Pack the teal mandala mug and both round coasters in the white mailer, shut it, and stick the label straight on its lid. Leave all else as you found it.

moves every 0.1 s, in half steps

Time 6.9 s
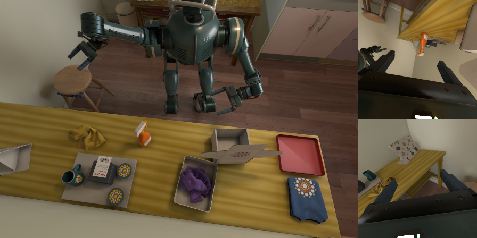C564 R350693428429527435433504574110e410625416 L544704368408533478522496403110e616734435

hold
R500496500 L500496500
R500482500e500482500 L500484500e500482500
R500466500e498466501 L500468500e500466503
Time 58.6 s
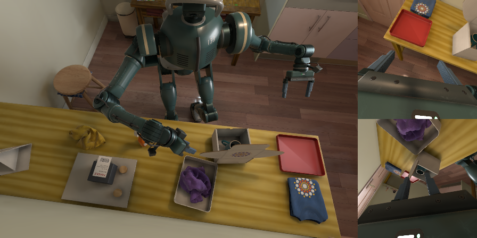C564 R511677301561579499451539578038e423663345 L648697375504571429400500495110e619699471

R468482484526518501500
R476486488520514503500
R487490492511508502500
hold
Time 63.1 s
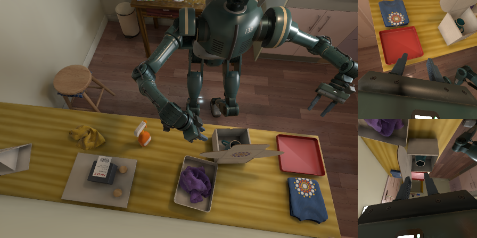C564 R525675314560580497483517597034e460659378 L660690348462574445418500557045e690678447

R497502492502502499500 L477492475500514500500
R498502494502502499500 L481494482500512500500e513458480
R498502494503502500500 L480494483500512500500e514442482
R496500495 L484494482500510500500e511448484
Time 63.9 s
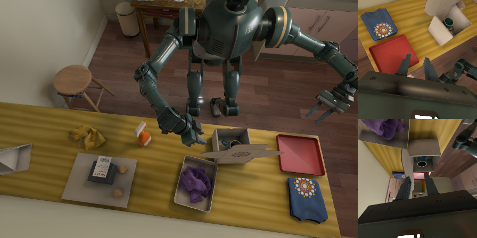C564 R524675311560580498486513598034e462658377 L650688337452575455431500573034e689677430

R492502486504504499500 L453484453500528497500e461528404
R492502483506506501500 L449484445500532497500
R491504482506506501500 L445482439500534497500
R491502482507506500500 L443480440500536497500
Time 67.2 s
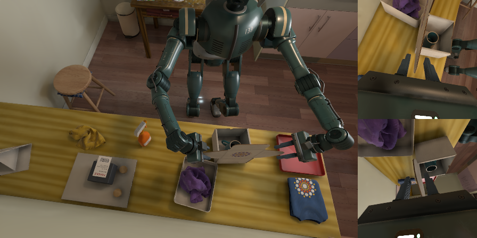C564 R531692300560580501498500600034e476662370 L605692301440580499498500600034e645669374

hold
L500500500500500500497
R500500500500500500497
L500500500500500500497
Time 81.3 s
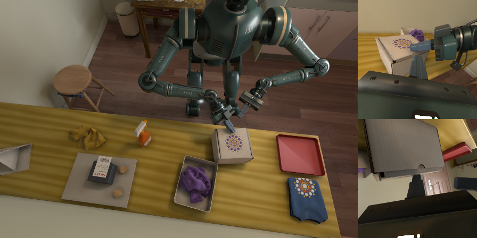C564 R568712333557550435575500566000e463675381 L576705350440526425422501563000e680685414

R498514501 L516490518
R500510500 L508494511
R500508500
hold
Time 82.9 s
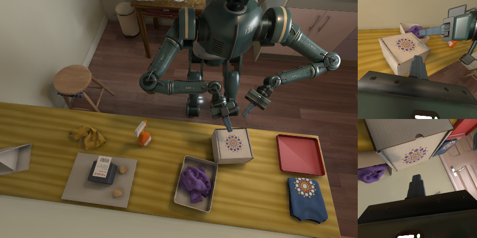C564 R559699328536551422593477528000e464675379 L580701349437536431426500567000e684675413

R477492489508532484500 L504494492504504495500
R477492489505532484500e515510496 L506496491505504496500
R477492489505534484500e514508495 L506496491505504496500
R479490488505532484500 L504494492504504495500
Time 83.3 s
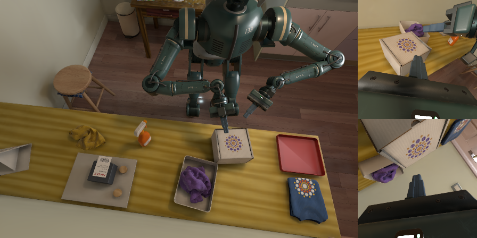C564 R554697326522551417593464503000e467677379 L581700347437540434428500569000e685670411

R477492489504532485500 L504494492505504494500
R476492491504532485500 L503494490506504495500
R476490491504532482500 L503496490505502496500
R474490489504532482500 L504494492504502495500
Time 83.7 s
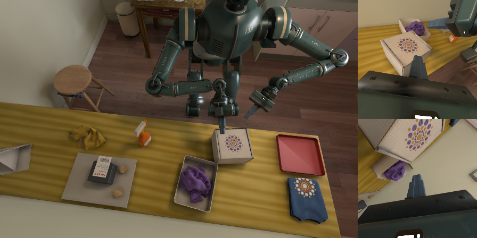C564 R549695324508552415586453479000e471680378 L581699345437545437429500571000e685666409

R472492489501532482500e510506497 L504494492504504495500
R470490490501532482506 L506494491505504496500
R467488489501532482500 L506494491505504496500
R464490489503530480507 L504494492504504495500
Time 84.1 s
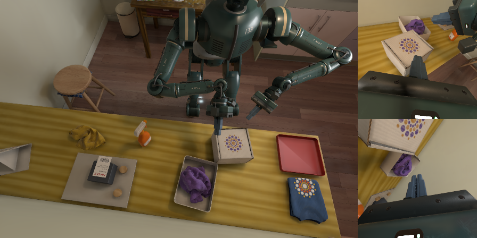C564 R542693321494553415570442459004e473682378 L583697343436549441432500573000e685662407

R460490490502530479500 L504494492505504494500
R461490491500528480500 L504496492
R475494493499516488500 L502496493503502498500
hold
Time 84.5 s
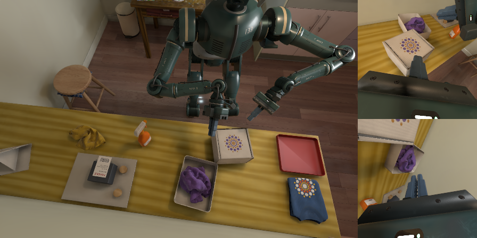C564 R536691320487554417556435449004e472684379 L583696341437553443433500574000e685659406

L500500500500500500500
hold
hold
R476494495502512489505 L502498496502502499500
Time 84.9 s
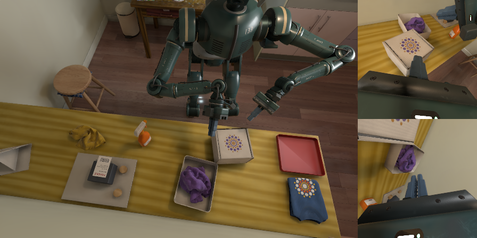C564 R535691320487554417555434448004e472684379 L583696342437553444433500575000e685659406

R453488490502524479508e482498509 L504496492504502495500
R436486488504526475500e469496515 L504494492504502495500
R426482485503524473508e458496524 L504494492504504495500
R415482483504520472500e445496533 L506494491505504494500
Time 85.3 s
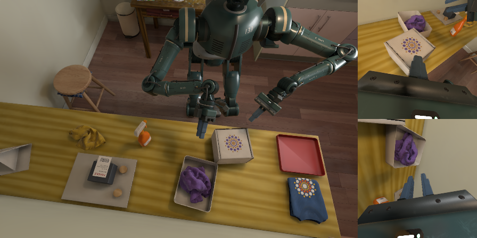C564 R520687317483559421530427438020e465684383 L584695340437557447435500576000e684655405

R405482483507516470508e440494540 L504494492505504494500
R400482482507516470500e438490544 L504494492504504495500e497480492
R400482482507516470507e441484544 L504494492504504495500
R398482484509516471500 L504494492505504496500
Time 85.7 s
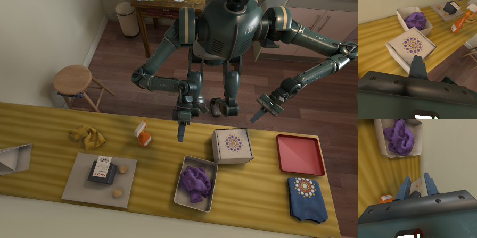C564 R498684313489567427504427432035e452681392 L585693338438561451438500578000e684651403

R399482485510516473507 L504494489504502495500
R398484484509514476500 L506494491504502495500
R398490484509512478504 L506494491504504495500
R398498486505510484500e466480538 L506494491504504495500
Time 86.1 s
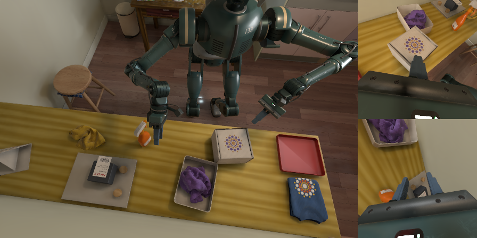C564 R475681309495574433484433428046e444678400 L586692336439565454439500580000e683649401

R398506486503506488500e465482541 L504494492504504495500
R398516486500498493500e469486543 L504494492504504495500
R400524490498494497500 L504494489504504495500
R402532493494490502500 L504492489504502495500
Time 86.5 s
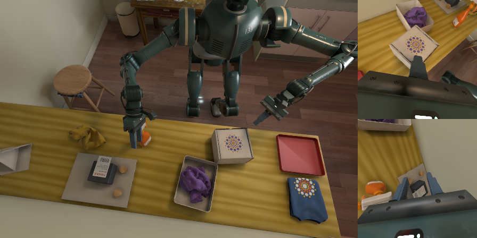C564 R455684307499574433481434428046e437674410 L587691334441568457442500581000e682647400

R404540494492488506503 L504494492504502495500
R404544499490490507500 L506494491504504495500
R406546505485492506500 L506494491504504495500
R411550511480496507500 L506494491504504495500
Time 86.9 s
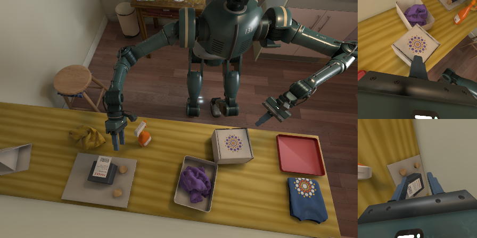C564 R431695307501567425490426434049e432674420 L588689332442572461444500583000e680646398

R413554517479502508500 L504494492504504495500
R417556522477506509500e485490554 L504494492504504495500
R419556525476508508500e489490548 L504494492504504495500
R429548522479508508500 L504494492504502495500
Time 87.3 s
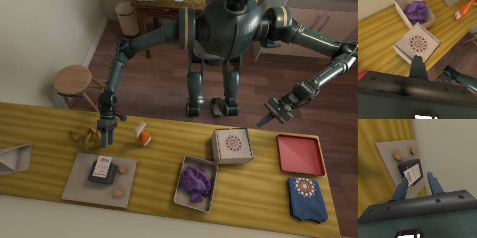C564 R413707313494553415492415448049e429672432 L589688330444575465447500584000e679645396

R444538519483508508500 L504494495502502496500
R471522511491504504500
L502500499
R500500500
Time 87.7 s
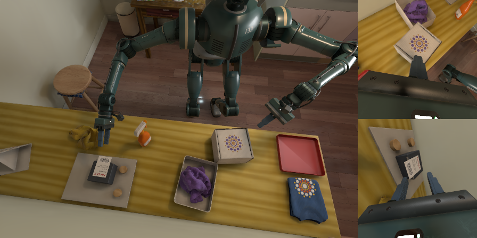C564 R407711315490547412494412453049e429673435 L590687329445576466447500585000e678644396

hold
R499504498
R497516490499502498500
R496530481
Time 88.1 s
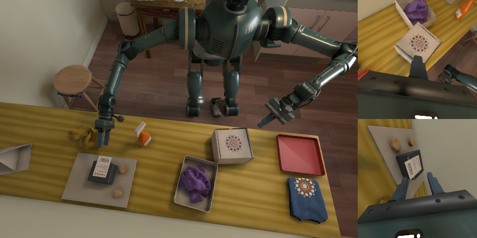C564 R407714313490547412493412453049e430675434 L590687330445576466447500585000e678644396

R494542472
R494542465
R494536462
R495528464
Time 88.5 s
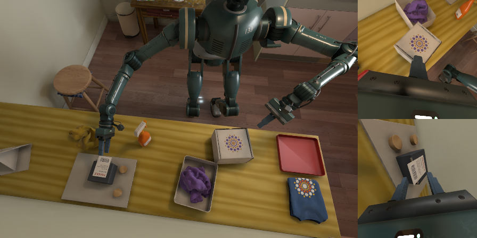C564 R405722305490547412493412454049e436685425 L590687330445576466447500585000e678644396

R497520470
R497514475
R498508487
hold
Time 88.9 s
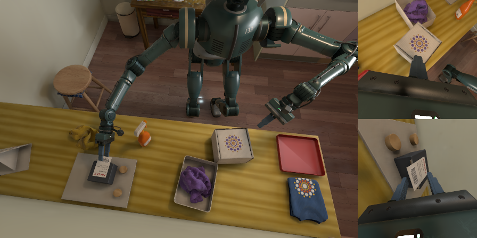C564 R405725301490547412493412453049e440688418 L590687330445576466447500585000e678644396

hold
R500500500500500500460
R500500500500500500460
R500500500500500500460
R500500500500500500462
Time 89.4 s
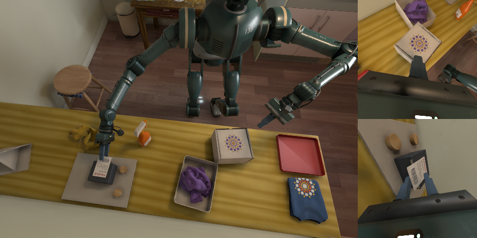C564 R405725301490547412493412453028e440688418 L590687330445576466447500585000e678644396

hold
hold
hold
hold
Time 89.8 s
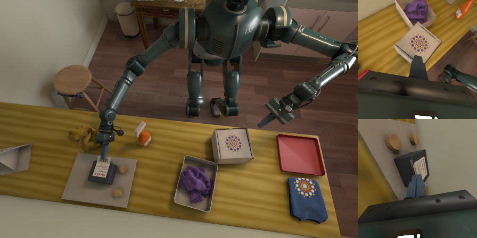C564 R405725301490547412493412453000e440688418 L590687330445576466447500585000e678644396

hold
hold
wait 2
R500480500 L497502500
R500458500 L496504498
